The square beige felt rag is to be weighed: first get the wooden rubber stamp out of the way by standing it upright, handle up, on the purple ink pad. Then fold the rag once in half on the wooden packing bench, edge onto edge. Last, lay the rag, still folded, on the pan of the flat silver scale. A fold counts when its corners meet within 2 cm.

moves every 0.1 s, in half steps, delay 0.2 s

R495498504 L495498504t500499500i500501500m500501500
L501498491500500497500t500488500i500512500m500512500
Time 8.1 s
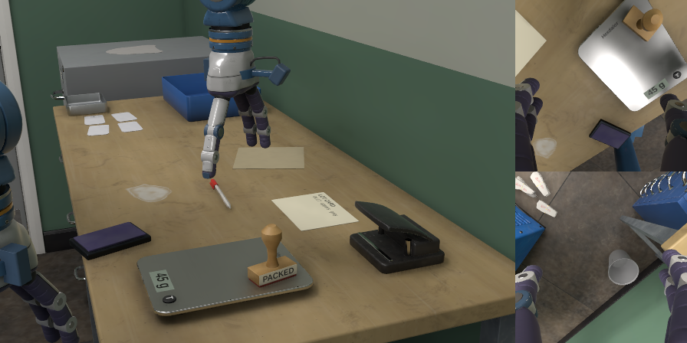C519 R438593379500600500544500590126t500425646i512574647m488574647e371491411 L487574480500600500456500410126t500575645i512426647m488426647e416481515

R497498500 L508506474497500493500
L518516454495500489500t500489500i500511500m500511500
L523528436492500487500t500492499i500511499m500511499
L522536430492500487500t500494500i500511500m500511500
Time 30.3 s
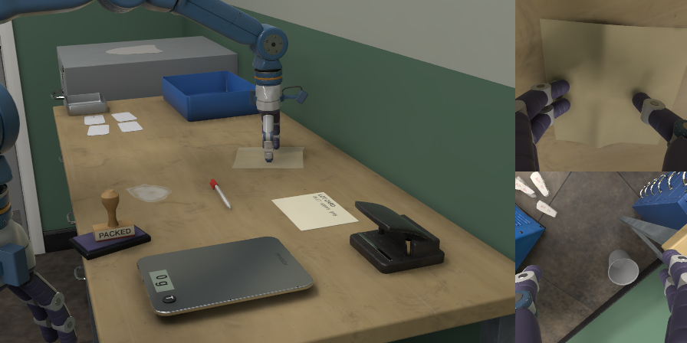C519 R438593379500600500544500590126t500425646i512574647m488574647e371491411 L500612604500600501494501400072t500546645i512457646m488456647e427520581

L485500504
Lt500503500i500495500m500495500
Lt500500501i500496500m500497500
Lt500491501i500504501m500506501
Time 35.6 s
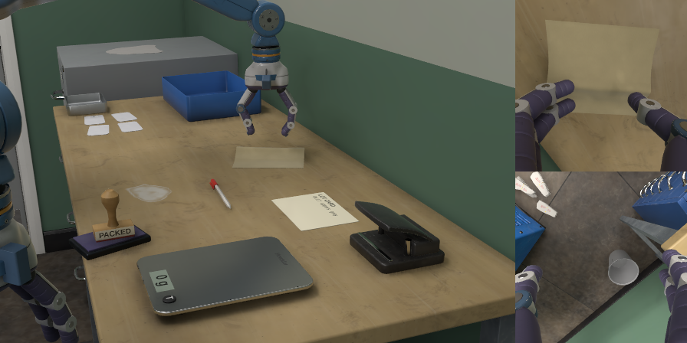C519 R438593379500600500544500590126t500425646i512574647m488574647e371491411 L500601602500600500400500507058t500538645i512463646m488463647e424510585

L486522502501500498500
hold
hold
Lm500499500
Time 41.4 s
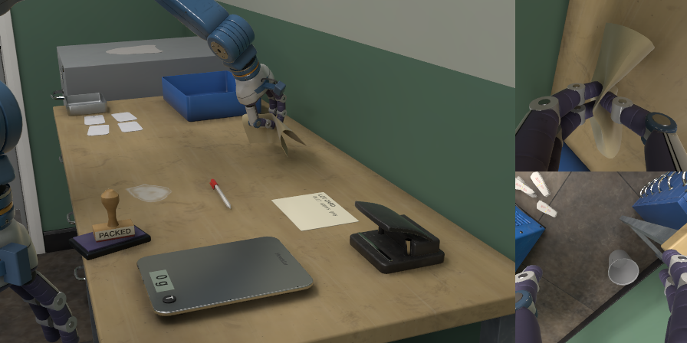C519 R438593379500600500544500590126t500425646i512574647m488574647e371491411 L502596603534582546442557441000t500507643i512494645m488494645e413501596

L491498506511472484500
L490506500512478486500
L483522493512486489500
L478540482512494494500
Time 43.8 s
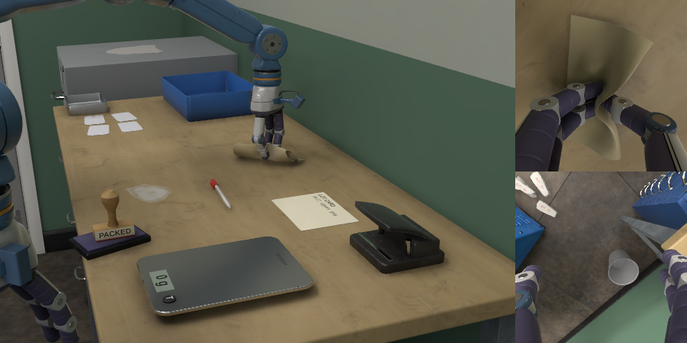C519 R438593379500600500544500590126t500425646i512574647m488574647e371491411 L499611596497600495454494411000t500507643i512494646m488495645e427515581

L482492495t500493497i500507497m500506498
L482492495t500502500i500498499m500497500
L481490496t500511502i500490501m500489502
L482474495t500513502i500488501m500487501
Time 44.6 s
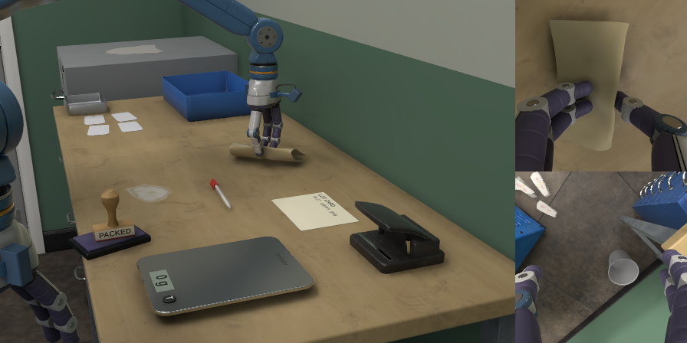C519 R438593379499600500544500590126t500425646i512574647m488574647e371491411 L497606592498600495455495411021t500520645i512482646m488482646e424510584

L470454477
L478474489
L484488501
hold
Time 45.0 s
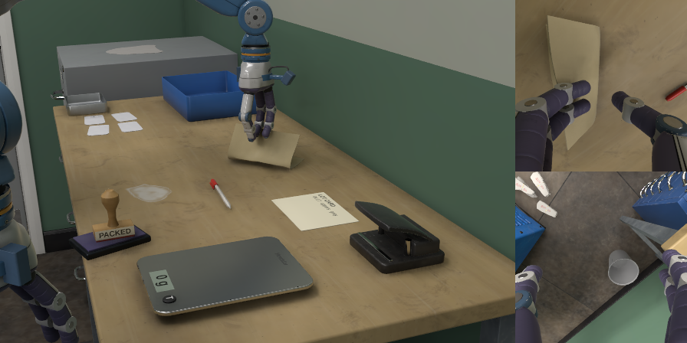C519 R438593379500600500544500590126t500425646i512574647m488574647e371491411 L493596586498600495455495411022t500520645i512481647m488481647e418501589

hold
L487494505500506500500t500506500i500495500m500494500
L487494505500512500500t500518500i500483500m500483500
L487494505502520501500t500529500i500473500m500473500
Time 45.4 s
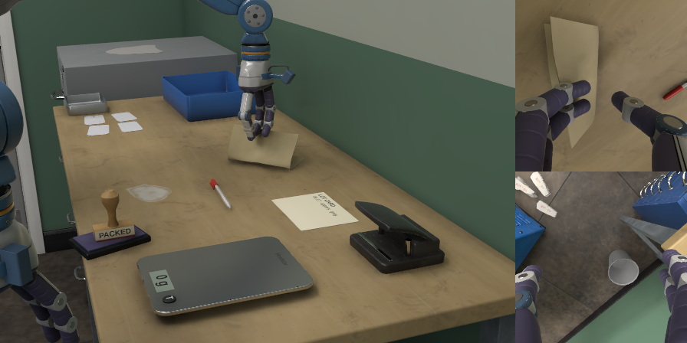C519 R438593379500600500544500590126t500425646i512574647m488574647e371491411 L493596586497600495455495411022t500520645i512481647m488481647e418500589

L488496504503528500500t500529500i500470500m500470500
L486496502501532498500m500479499
L485494504500534500500i500488499
L487492505500536500500
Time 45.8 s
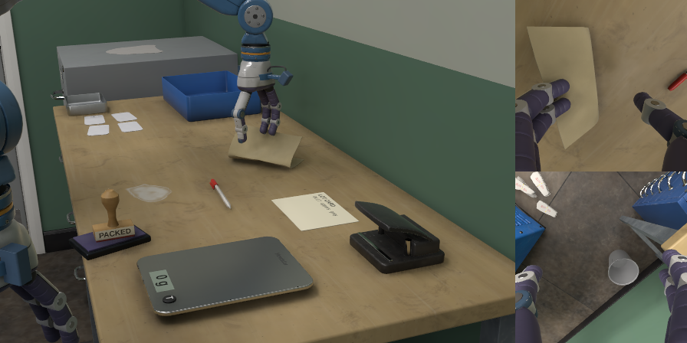C519 R438593379500600500544500590126t500425646i512574647m488574647e371491411 L493596585497600497439496421078t500549646i512453648m488453648e418500589

L488494504501534498500
L488494504501534498500m500499500
L485494504501534498500
L485494504501534498500
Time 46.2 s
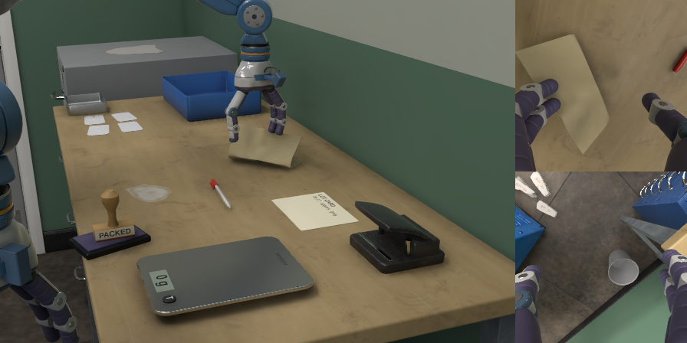C519 R438593379500600500544500590126t500425646i512574647m488574647e371491411 L493596585497600497420496440091t500554646i512446647m488447647e418500588

L487494505500534500500
L487494505500534500500
L488494504501536498500
L488494504501534498500
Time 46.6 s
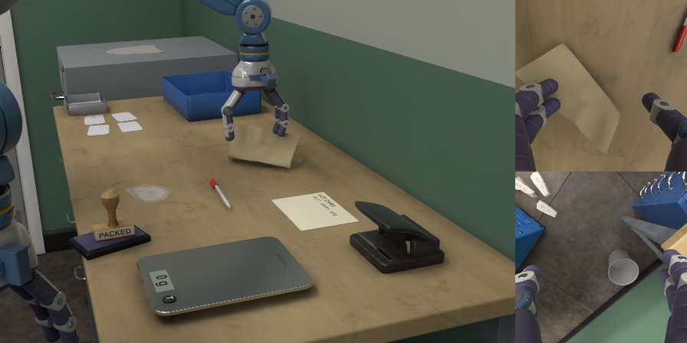C519 R438593379500600500544500590126t500425646i512574647m488574647e371491411 L493596585498600498407497464091t500555646i512446647m488446647e418500589

L485496504500534500500
L485496504500534500500
L487494505501534498500
L487494505501534498500
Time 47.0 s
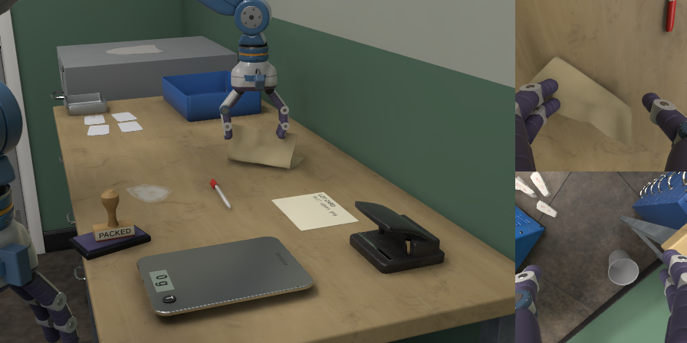C519 R438593379500600500544500590126t500425646i512574647m488574647e371491411 L493596584498600499400498491091t500555646i512446647m488446647e417499589

L487494505500534500500
L487494505500534500500
L485494504501534498500
L485494504501532498500
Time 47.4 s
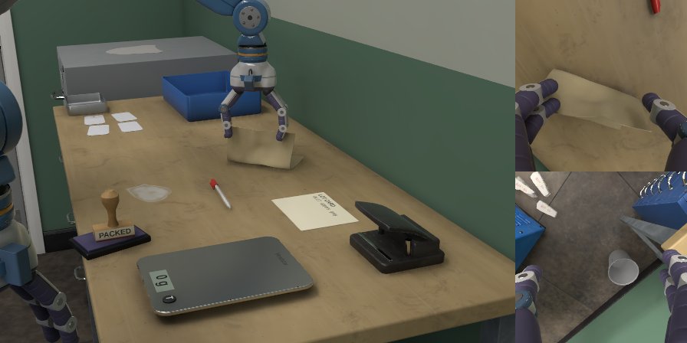C519 R438593379500600500544500590126t500425646i512574647m488574647e371491411 L492596584499600499402499518091t500555646i512446647m488446647e417499590

L487494505500528500500
L487494505502522501500
L487494505503514500500
hold
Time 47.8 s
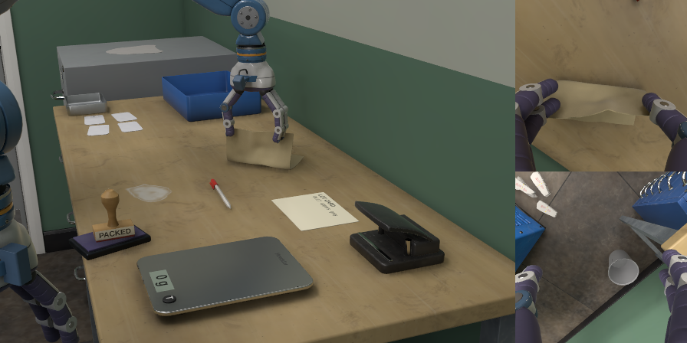C519 R438593379500600500544500590126t500425646i512574647m488574647e371491411 L492596584500600499409500541091t500555646i512446647m488446647e416499590

L488494506500500500500
hold
hold
L491506516
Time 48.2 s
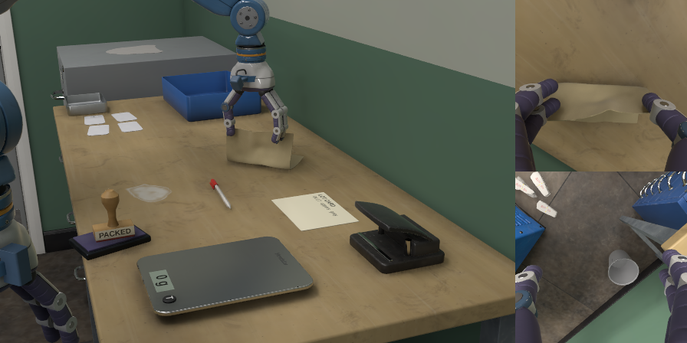C519 R438593379500600500544500590126t500425646i512574647m488574647e371491411 L492596583500600500411500545091t500555646i512446647m488446647e416499590

L496518527500500500500
L502526536
L507532542
L507536539
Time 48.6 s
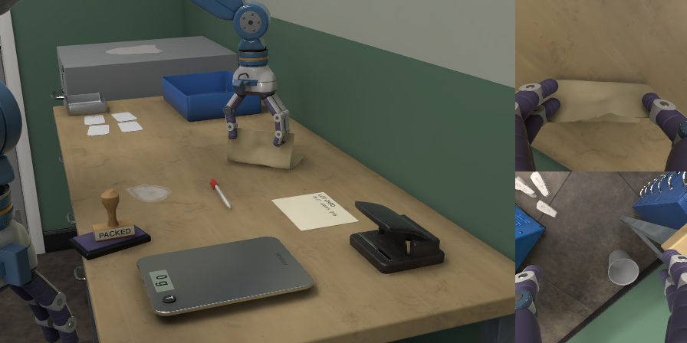C519 R438593379500600500544500590126t500425646i512574647m488574647e371491411 L494599586500600499411500546091t500555646i512446647m488446647e418500589

L504534532
L498528523
L495520518
L492506511
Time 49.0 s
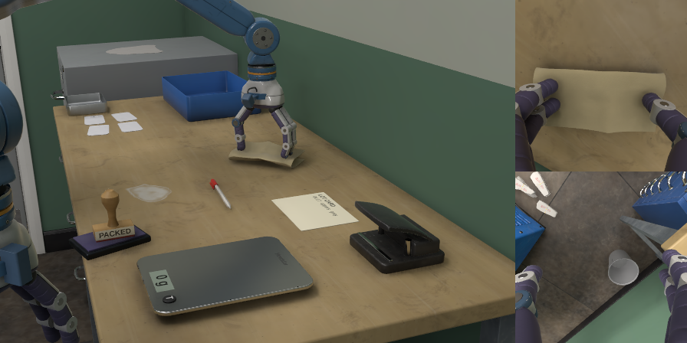C519 R438593379500600500544500590126t500425646i512574647m488574647e371491411 L497608594500600499411500546091t500555646i512446647m488446647e423508584

L488498506
hold
hold
L487498505
L488502504
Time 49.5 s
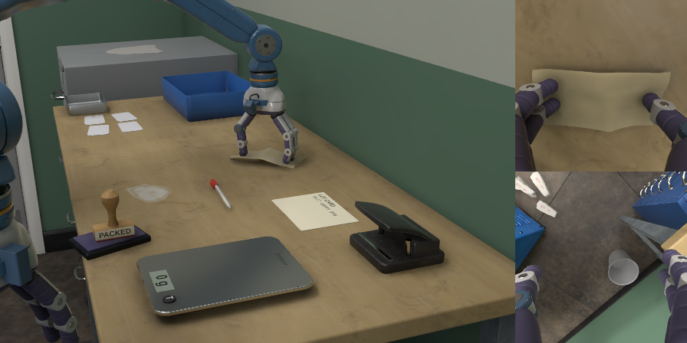C519 R438593379500600500544500590126t500425646i512574647m488574647e371491411 L498611595500600499411500546091t500555646i512446647m488446647e425511583

L488500504
hold
hold
hold
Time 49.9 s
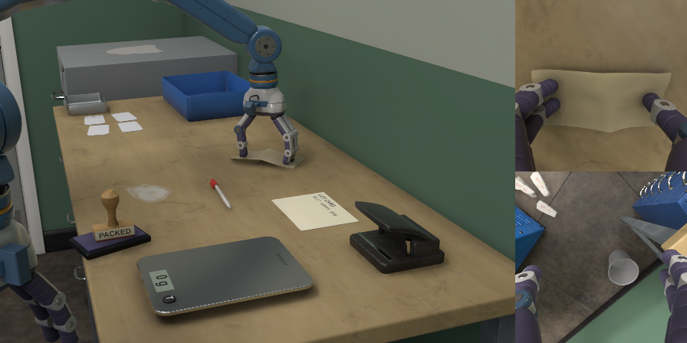C519 R438593379500600500544500590126t500425646i512574647m488574647e371491411 L498611595501600499411501546091t500555646i512446647m488446647e425512582

L487500505
L487502505t500501500
L487504505
hold
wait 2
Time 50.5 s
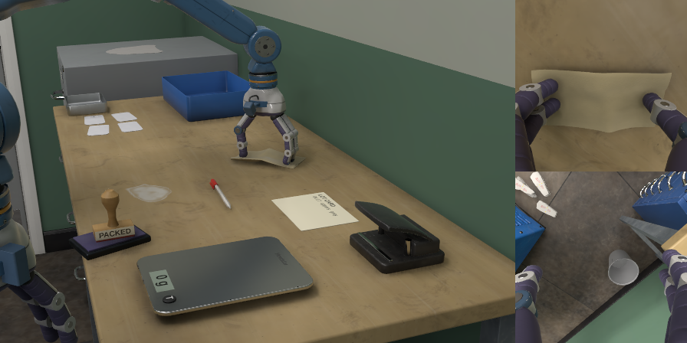C519 R438593379500600500544500590126t500425646i512574647m488574647e371491411 L498612595501600499411501546092t500555645i512446647m488446647e425512582

L487504505m500499500
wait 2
Lt500488500i500512500m500512500
L487502505
Lt500488500i500513500m500513500
L485500507t500492500i500513500m500513500
Li500506500
Lt500495500i500505500m500505500
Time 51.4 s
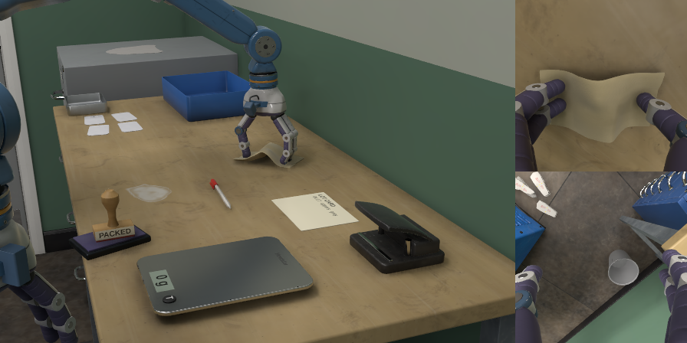C519 R438593379500600500544500590126t500425646i512574647m488574647e371491411 L498611595501600499411501546075t500547645i512455646m488454646e425512582

Lt500494500i500505500m500505500
Lt500495500
Lt500495500
hold
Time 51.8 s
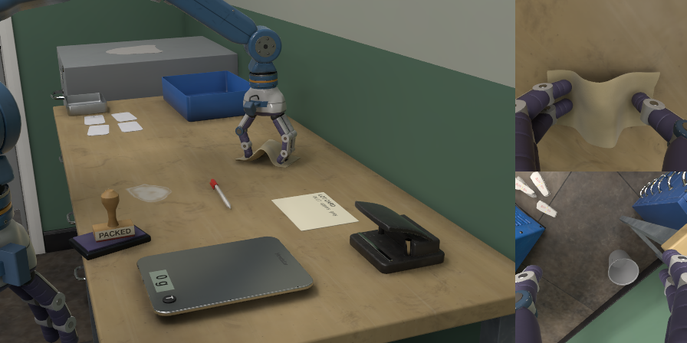C519 R438593379500600500544500590126t500425646i512574647m488574647e371491411 L498611595501600499411501546064t500542645i512461646m488461646e425512583

Lt500488498i500509499m500509499
Lt500480496i500515498m500515498
Li500515498m500515498
Lt500490498i500510499
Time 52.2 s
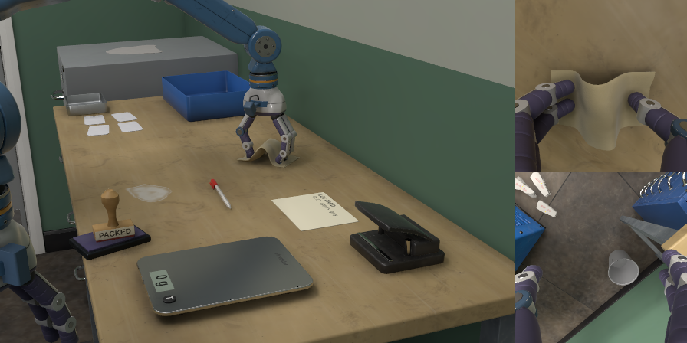C519 R438593379500600500544500590126t500425646i512574647m488574647e371491411 L498611595501600499411501546055t500537645i512465646m488464646e425512583

Lt500497500i500505500m500506500
Lt500501502i500502501m500503501
Lt500502502m500501501
Lt500503502i500499501m500500501
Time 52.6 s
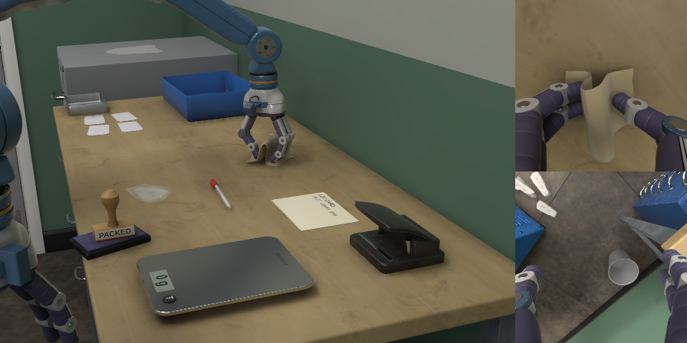C519 R438593379500600500544500590126t500425646i512574647m488574647e371491411 L498612595501600499411501546025t500521642i512479644m488478644e425512582

L488488504t500503501i500498501m500498501
L487474505t500508502i500492502m500493502
L485460504t500513501i500486501m500487501
L485444504t500514501i500486501m500487501
L485442504502496501500
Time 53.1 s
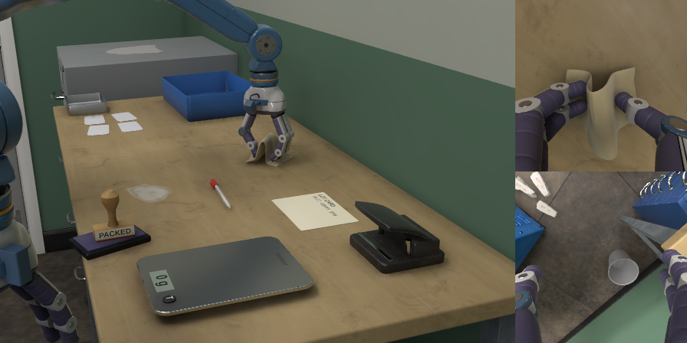C519 R438593379500600500544500590126t500425646i512574647m488574647e371491411 L498610595500600499411501546031t500525644i512477646m488476646e425511583

L485452504502494501500m500495500
L488470504
hold
L488492504502498501500
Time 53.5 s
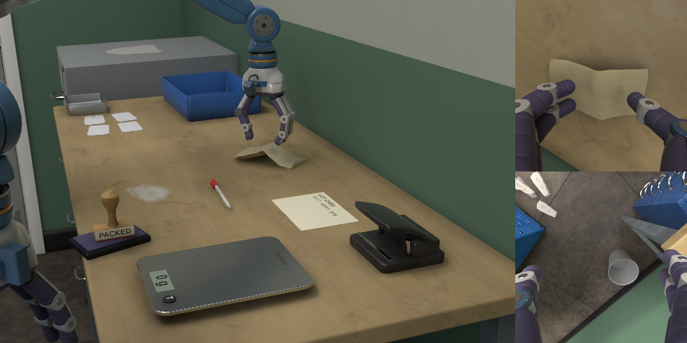C519 R438593379500600500544500590126t500425646i512574647m488574647e371491411 L498600595500600500410500544057t500538645i512464647m488464647e422505586

hold
hold
Lt500489500i500511500m500511500
L487496505t500495499i500504499m500504499
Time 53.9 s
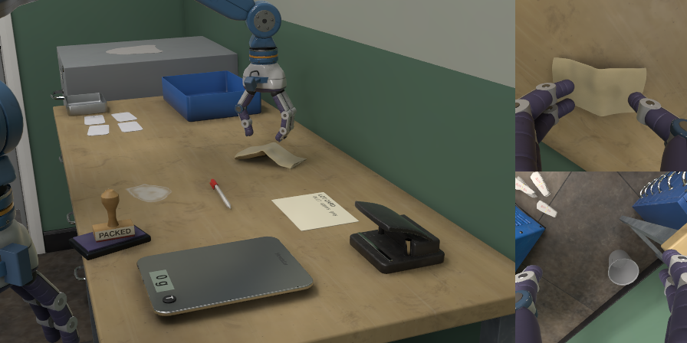C519 R438593379500600500544500590126t500425646i512574647m488574647e371491411 L498599594500600500410500544058t500539645i512463647m488463647e421505586

Lt500496500i500504500m500504500
Lt500495500i500505500m500505500
Lt500496500m500504500
Lt500495500m500505500
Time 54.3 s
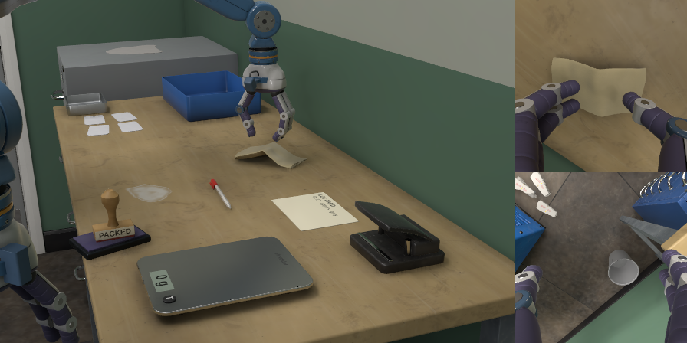C519 R438593379500600500544500590126t500425646i512574647m488574647e371491411 L498599594500600500410500544047t500533645i512469646m488468646e421505586

Lt500495499i500504499m500504499
Lt500487497i500509498m500510498
L488502506t500497500i500503500m500502500
L488518506500502500500t500503501i500498501m500499501
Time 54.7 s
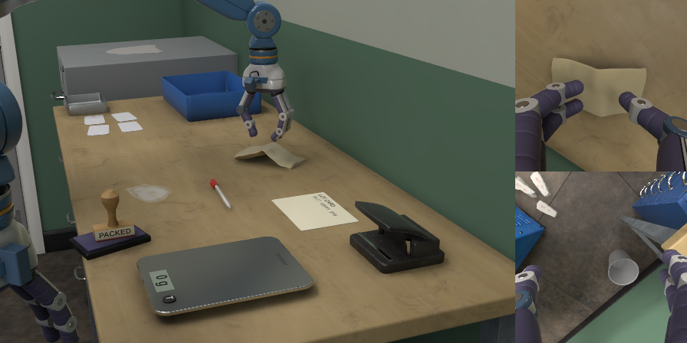C519 R438593379500600500544500590126t500425646i512574647m488574647e371491411 L498599594500600500410500544037t500528645i512474647m488473646e421505586

L490532508501506498500
L491540509501506498500t500504501
L491538509501504498500i500499500
L491532506501504498500
